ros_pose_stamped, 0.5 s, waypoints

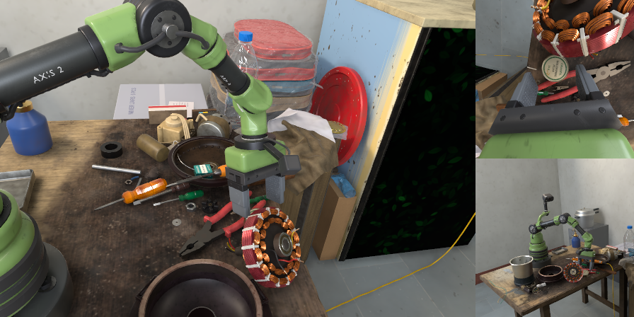R 352 -190 59, -16 -28 -95, -94 33 6, 67. Camera -67 -388 455, 71 42 -56, 55 -83 7
pose: {position: {x: 0.3519, y: -0.1897, z: 0.0594}, orientation: {x: 0.573, y: -0.804, z: 0.069, w: 0.145}}
gripper: {position: 0.0672}

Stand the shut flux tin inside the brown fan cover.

pose: {position: {x: 0.3443, y: -0.2082, z: 0.0329}, orientation: {x: 0.573, y: -0.803, z: 0.066, w: 0.149}}
